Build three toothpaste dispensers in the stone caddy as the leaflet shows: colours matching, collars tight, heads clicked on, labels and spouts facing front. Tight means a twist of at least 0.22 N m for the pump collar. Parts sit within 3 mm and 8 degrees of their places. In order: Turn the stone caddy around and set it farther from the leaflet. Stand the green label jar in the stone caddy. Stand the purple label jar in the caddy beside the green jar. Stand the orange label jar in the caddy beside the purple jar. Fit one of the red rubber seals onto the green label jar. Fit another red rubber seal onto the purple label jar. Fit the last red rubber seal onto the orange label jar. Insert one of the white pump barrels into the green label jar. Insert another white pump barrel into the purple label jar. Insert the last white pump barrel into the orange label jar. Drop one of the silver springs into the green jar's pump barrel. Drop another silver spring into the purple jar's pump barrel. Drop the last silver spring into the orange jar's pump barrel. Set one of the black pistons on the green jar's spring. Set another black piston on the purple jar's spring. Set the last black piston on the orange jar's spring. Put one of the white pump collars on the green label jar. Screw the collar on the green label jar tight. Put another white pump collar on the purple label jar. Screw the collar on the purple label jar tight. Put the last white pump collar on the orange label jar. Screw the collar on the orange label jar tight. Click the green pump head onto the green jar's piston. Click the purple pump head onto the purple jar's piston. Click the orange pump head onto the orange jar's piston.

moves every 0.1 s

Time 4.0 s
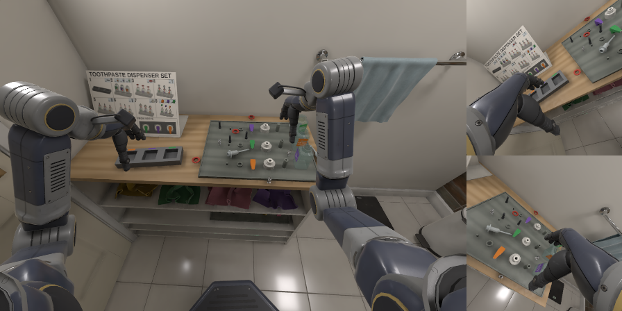C548 R544589358500600500497500600096t515488623i521606624m504606625r487607622l472604602e564604300 L430590333500600500503500400096t515512623i521394624m504394625r487393622l472396602e398602277 E498547

R501499499 L501499499
R508503493
R520509484500499500500e520511487
R532515475500498500500e534516477
R541520468500498500500e536521468 L501499498
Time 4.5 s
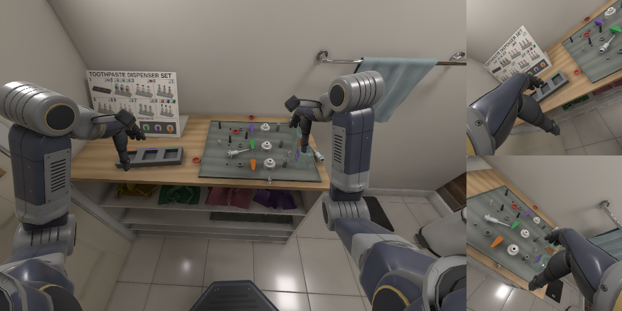C548 R555594350500600500495500600096t515488623i521606624m504606625r487607622l472604602e572609294 L430590333500600500503500400096t515512623i521394624m504394625r487393622l472396602e399602277 E498547

R544522464500497501500e529524462
R545522463500497501500e519524461
R545522464500497500500e511523461
R544522464499497500500e506521462
R541520467499498500500
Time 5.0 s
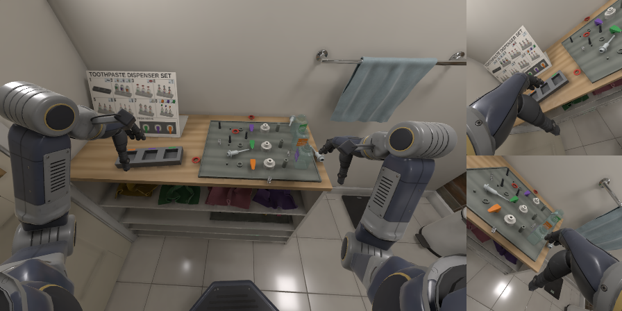C548 R579606331499600500490500600096t515488623i521606624m504606625r487607622l472604602e582622273 L430590333500600500503500400096t515512623i521394624m504394625r487393622l472396602e398602277 E498547

R535517471499498499500
R523512481
R509505492
R502500498500500500500
hold
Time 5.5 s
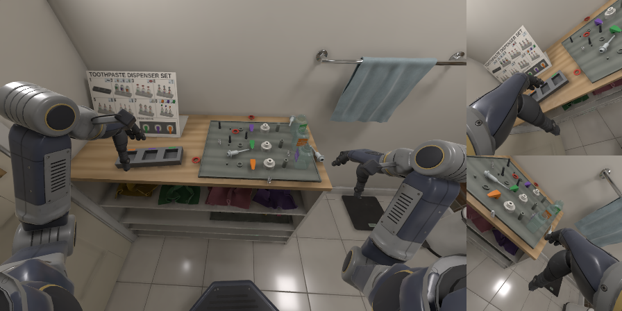C548 R587611324500600500488500599096t515488623i521606624m504606625r487607622l472604602e581626264 L430590333500600500503500400096t515512623i521394624m504394625r487393622l472396602e398602277 E498547

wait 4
R500499498
hold
R500499499
hold
L500499499
R500496499e501496500 L500495499e500496500
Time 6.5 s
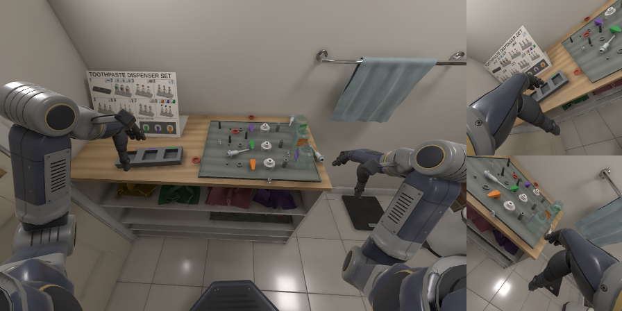C548 R587610324500600500488500599096t515488623i521606624m504606625r487607622l472604602e581626265 L430590333500600500503500400096t515512623i521394624m504394625r487393622l472396602e398602277 E498547

R500489499e501489500 L500489499e500490500
R500482499e500483500 L500483499e500483500
R500477499e501479502 L500477499e500478502
R500474499e503477504 L500474499e500476503
R500477499e502478502 L500477499e500478502
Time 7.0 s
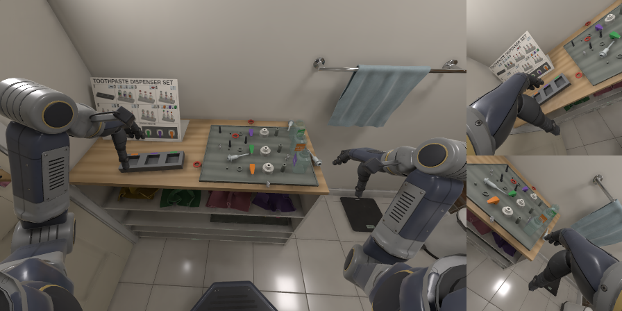C548 R587609324500600500489500599096t515488623i521606624m504606625r487607622l472604602e582625266 L430588334500600500503500400096t515512623i521394624m504394625r487393622l472396602e398601278 E498547

R500480499e500480500 L500480499e500480500
R500479499e500480501 L500479499e500480501
R500480499e499480500 L500480499e500481500
R500480499e500480500 L500479499e500480500
R500480498e500480500 L500480498e500480500
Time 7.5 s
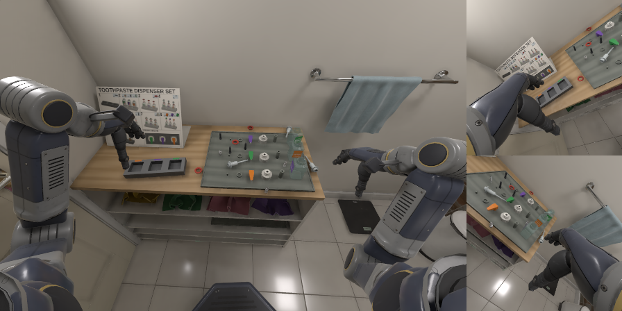C548 R587609324500600500489500599096t515488623i521606624m504606625r487607622l472604602e583625266 L430588334500600500503500400096t515512623i521394624m504394625r487393622l472396602e398600278 E498547

R500479498e500480501 L500480498e500481500
R500480499e499480500 L500481499e501481500
R499480499e500480500 L500479499e500480500
R500481499e499481499 L500481499e500481499
R500486499e496483496 L500486499e501485496
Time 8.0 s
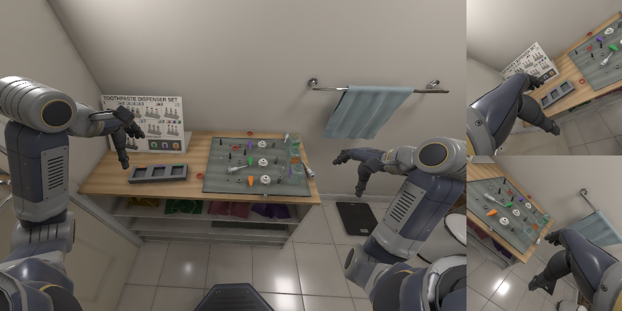C548 R587609324500600500489500599096t515488623i521606624m504606625r487607622l472604602e582625265 L430588333500600500503500400096t515512623i521394624m504394625r487393622l472396602e398601278 E498547

R500493499e496491496 L500493499e501493496
hold
hold
hold
hold
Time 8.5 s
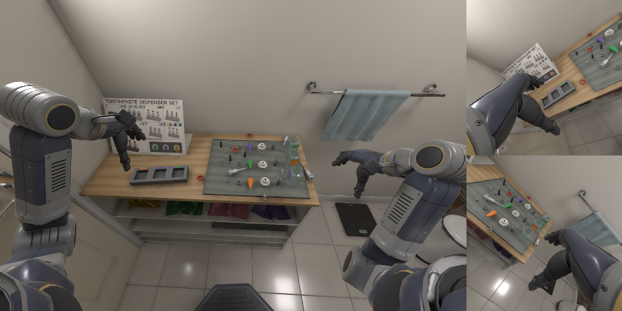C548 R587611324500600500488500599096t515488623i521606624m504606625r487607622l472604602e581626264 L430590334500600500503500400096t515512623i521394624m504394625r487393622l472396602e398602277 E498547

hold
B503503498
B511510494
B521519489
L496502503 B530528485
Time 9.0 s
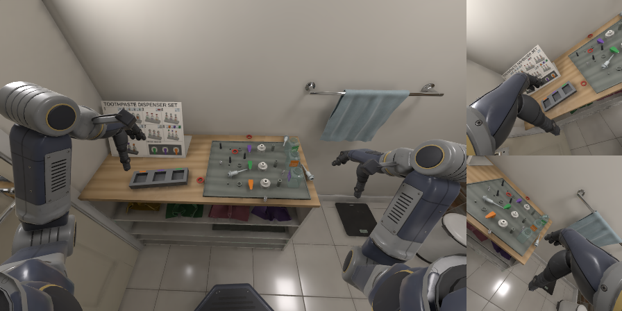C547 R587611325500600501489499599096t515488623i521606624m504606625r487607622l472604602e580626267 L429589334500600500503500400096t515512623i521394624m504394625r487393622l472396602e396602279 E498547

B537534482
B542538479
B545540477
B545540477
B542538478
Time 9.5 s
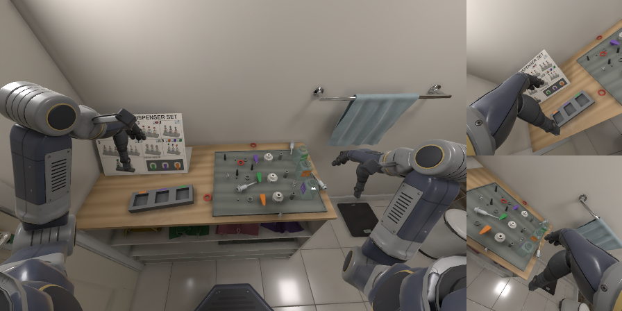C548 R587610324500600500488500599096t515488623i521606624m504606625r487607622l472604602e582626264 L430590334500600500503500400096t515512623i521394624m504394625r487393622l472396602e399602277 E498547

B537534481
B531528484
B523521488
B513512493
hold
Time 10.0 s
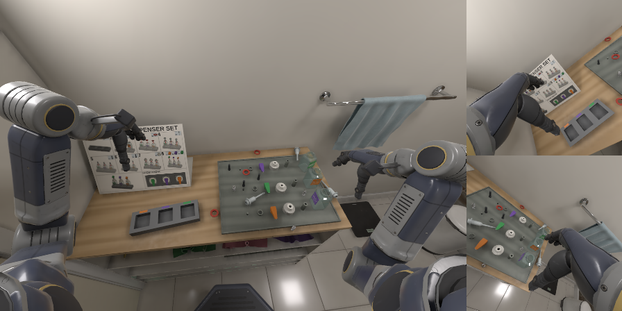C548 R588610323500600500489500599096t515488623i521606624m504606625r487607622l472604602e583626263 L430590333500600499503499400096t515512623i521394624m504394625r487393622l472396602e400602276 E498547

hold
hold
hold
hold
hold
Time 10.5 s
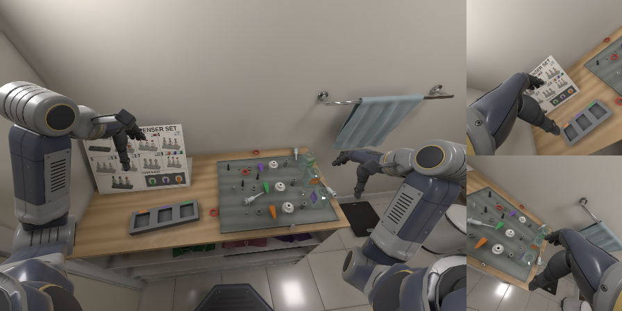C548 R587610324500600500488500599096t515488623i521606624m504606625r487607622l472604602e581626265 L430590334500600500503500400096t515512623i521394624m504394625r487393622l472396602e398602278 E498547

hold
hold
hold
hold
hold
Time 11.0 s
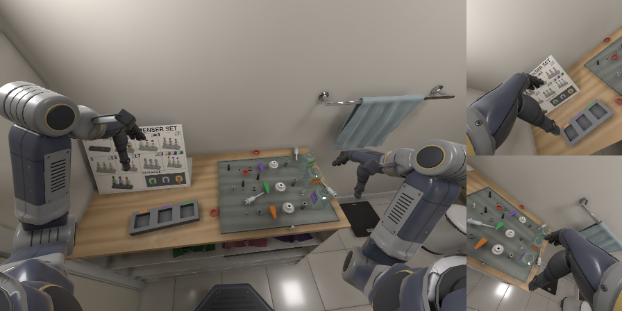C548 R587610324500600500489500599096t515488623i521606624m504606625r487607622l472604602e581626265 L430590333500600500503500400096t515512623i521394624m504394625r487393622l472396602e398602277 E498547

Li501500500r500505501
Lm501500500r500528499l501515506
Li502500500m502500500r501560477l505546502
Lr502557452l507562477
Lr505531449l506545454
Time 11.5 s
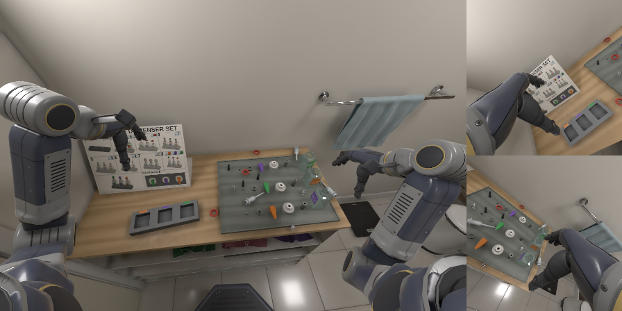C548 R587610324500600500488500599096t515488623i521606624m504606625r487607622l472604602e581626264 L430590333500600500503500400096t515512623i523395624m506394625r489454597l475445602e398602277 E498547

Lr502506470l504516459
Lr500500490l501500482
Ll500498495
L500506498r500500499l501500498e499503495
L500522495500499500500e500515482
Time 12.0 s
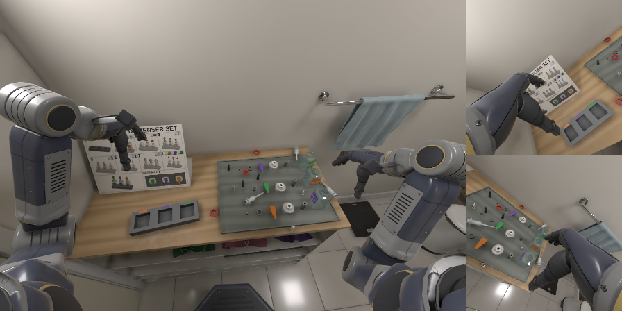C548 R587610324500600500489500599096t515488623i521606624m504606625r487607622l472604602e581626264 L430591333500600500503500400096t515512623i523394624m506394625r490460567l479461561e398602276 E498547

L500539492500497500500l500500498e507530471
L499554490500495500500e517542459
L499563489500495500500e528547450
L500565489501495500500e538546446
L501564489501494500500e549541447
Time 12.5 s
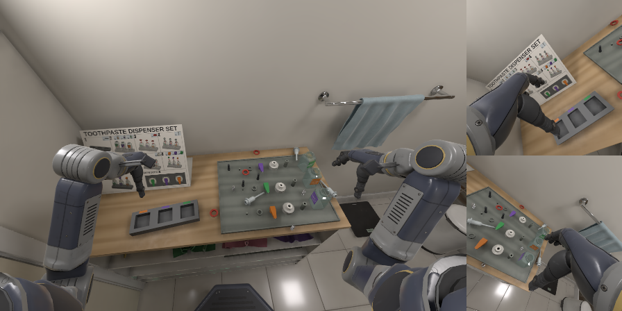C548 R587610324500600500489500599096t515488623i521606624m504606625r487607622l472604602e582626264 L429621329500600500511500401096t515512623i523394624m506394625r490460567l478461559e410624252 E498547

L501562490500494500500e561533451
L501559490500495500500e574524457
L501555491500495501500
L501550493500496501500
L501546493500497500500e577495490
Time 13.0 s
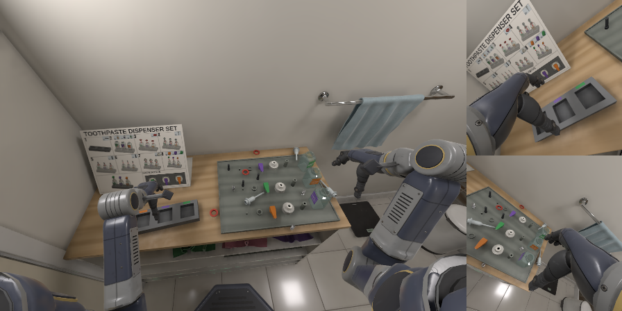C548 R587610324500600500489500599096t515488623i521606624m504606625r487607622l472604602e581626265 L430653325500600500521500402096t515512623i523394624m506394625r490460567l478461559e452636232 E498547

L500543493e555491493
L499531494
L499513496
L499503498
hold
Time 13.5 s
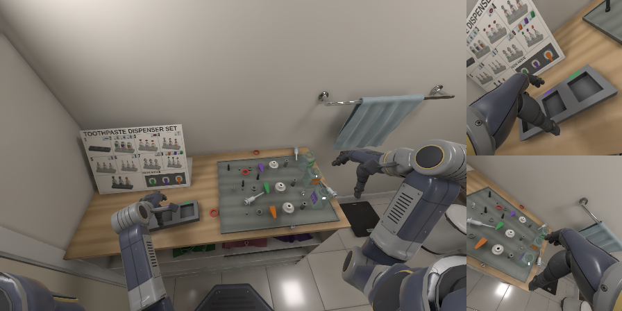C548 R587611324500600500488500599096t515488623i521606624m504606625r487607622l472604602e581626265 L430666323500600500522500402096t515512623i523394624m506394625r490460567l478461559e467633230 E498547

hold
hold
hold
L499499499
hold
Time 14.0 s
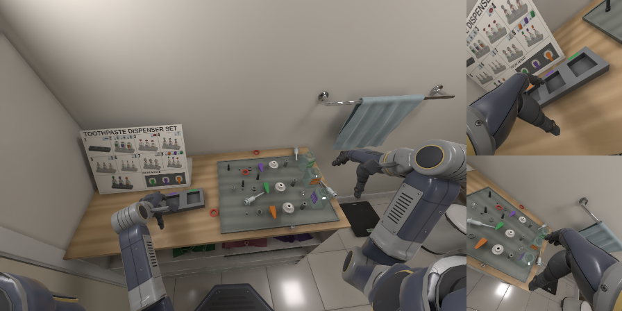C548 R587611324500600500489500599096t515488623i521606624m504606625r487607622l472604602e581626265 L429666323500600500522500402096t515512623i523394624m506394625r490460567l478461559e467633230 E498547

hold
hold
L502493509t500498501i500504501m500501500
L505488520t500491502i500507502m500504500r500500498l501500499
L507493527500501500500t500498501i500503501m500501500r500500499l501500500
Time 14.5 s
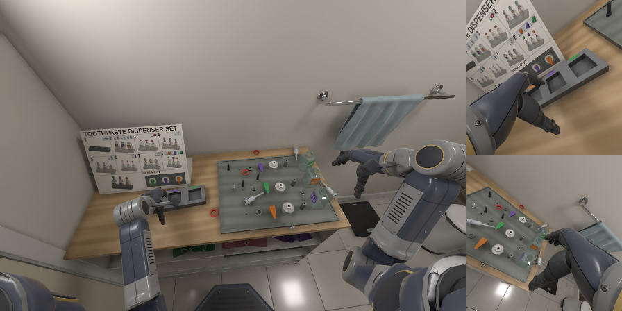C548 R587611324500600500489500599096t515488623i521606624m504606625r487607622l472604602e581626265 L431663327500600500522500402096t515509624i523398625m506395625r490460566l479461559e457635232 E498547

L508500531500502500500i500498500m500501500e418502515
L507504531r500500501l500500501e432495523
L507507528e457492524
L506506518e478494516
L503502507
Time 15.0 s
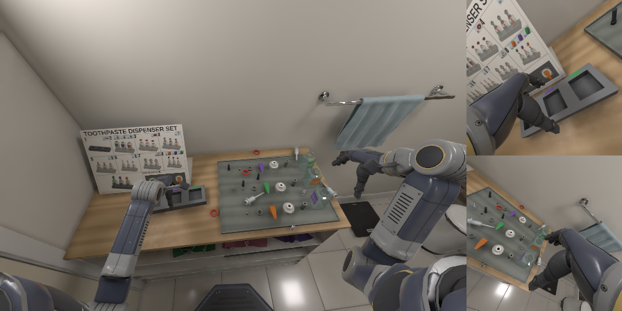C548 R587610324500600500488500599096t515488623i521606624m504606625r487607622l472604602e582626264 L435666342500600499520499402096t515510624i523398626m506396625r490460566l479461560e427633241 E498547

hold
hold
hold
L500511499501501500500
L500521499
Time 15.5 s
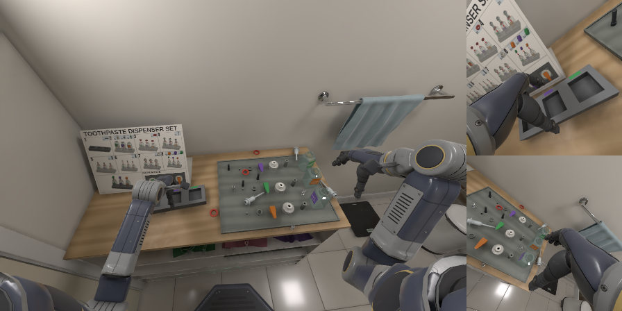C548 R587610324500600500489500599096t515488623i521606624m504606625r487607622l472604602e581626265 L435667343500600500520500402096t515510624i523398626m506396625r490460566l479461560e428634241 E498547

L500522499
L500517499
L500513499
L499509499
L499505499
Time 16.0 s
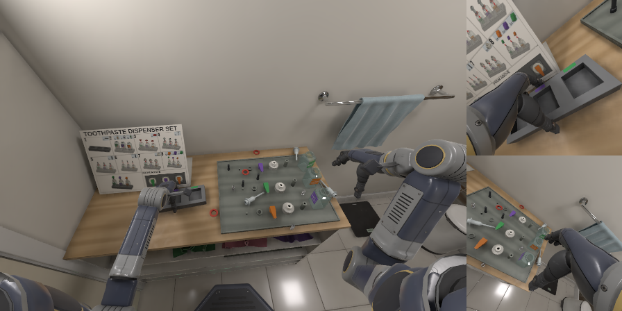C548 R587610324500600500489500599096t515488623i521606624m504606625r487607622l472604602e581626265 L435676343500600501519501402096t515510624i523397625m506396625r490460566l479461560e431634239 E498547

hold
Li501500500
hold
Lt500494501i500499500m500504500
Lt500486501m500512500
Lm500512500
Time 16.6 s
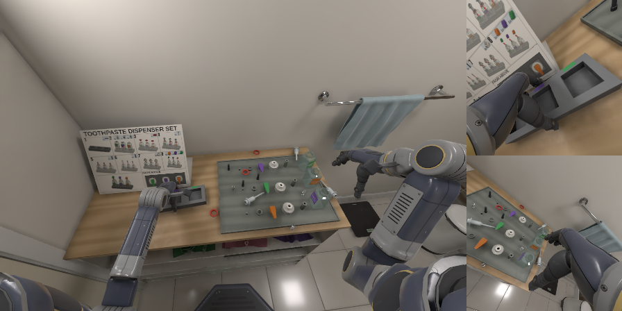C548 R587610324500600500489500599096t515488623i521606624m504606625r487607622l472604602e581626265 L435677343500600500519500402088t515503625i523396625m506403625r490460566l479461560e432634239 E498547

Lt500496501i500504501m500501500
Lt500481502i500513503m500508500r500500497l500500498
Lt501464500i499520504m500516500
Lt502458498i499519503m500519499r500500497l501500497
Lt502457496i499520502m500521498r500500497
Lr500500497l501499497
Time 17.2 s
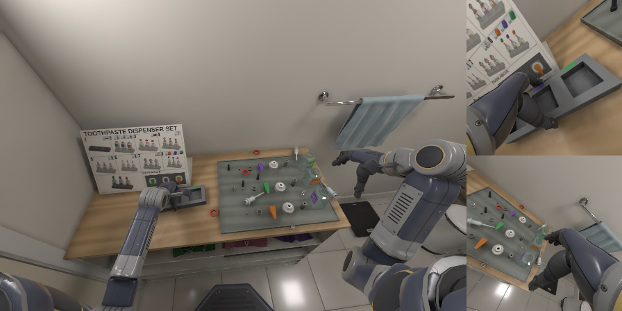C548 R587610324500600500489500599096t515488623i521606624m504606625r487607622l472604602e581626265 L435677343500600501520501402083t515501625i523402626m506404625r491460563l479461557e432635239 E498547

Li499518502r500500497
Lr500500497l500500498
L500498499500501500500r500500497l500500498
L503491495500506500500
L506484489500513500500r499499498l500499498
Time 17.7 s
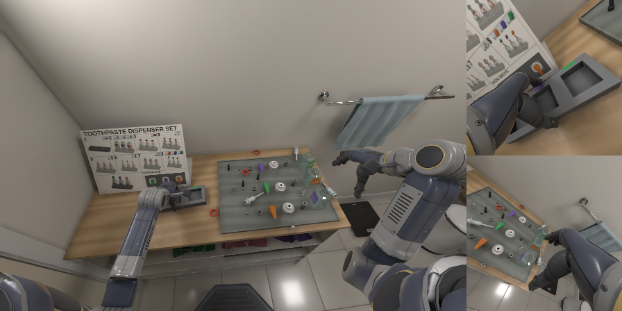C548 R587610324500600500488500599096t515488623i521606624m504606625r487607622l472604602e581626264 L436677341500600499516500401083t516500625i523402626m506403625r491460558l479460553e432635238 E498547

L510482482501523500500e511502488
L513483476501531500500e513501487
L514486475501535500500r500499499l500499499e506500492
L513489477500537500500e490498497
L511492478500537500500e473496500
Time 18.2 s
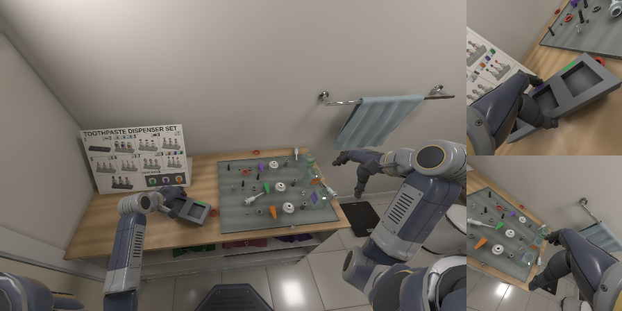C548 R587610324500600500489500599096t515488623i521606624m504606625r487607622l472604602e581626264 L442671331499600501460500408083t516500625i523402626m506403625r490459556l478458551e437635233 E498547

L509493479500536499500t501458496r500498499e462493502
L508493478499536500500e458490506
L508492479499537500500e459488510
L507491479500537499500e462486514
L506491480500536499500e465486516
